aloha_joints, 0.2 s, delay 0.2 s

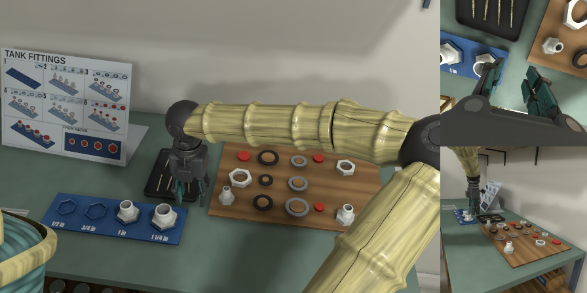R joints 130 37 58 119 -65 -71 70, 617 -90 101, 1 1 -100, -2 -100 -1, 46. Torso joints 510. Base. Camera -40 -262 869, 73 11 -67, 14 -99 -1
[2.264, 0.640, 1.012, 2.070, -1.129, -1.239, 1.225, 0.41, 0.510, 0.000, 0.000, 0.000]

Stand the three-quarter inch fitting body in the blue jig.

[2.300, 0.812, 0.947, 2.075, -1.172, -1.309, 1.070, 0.41, 0.509, 0.000, 0.000, 0.000]
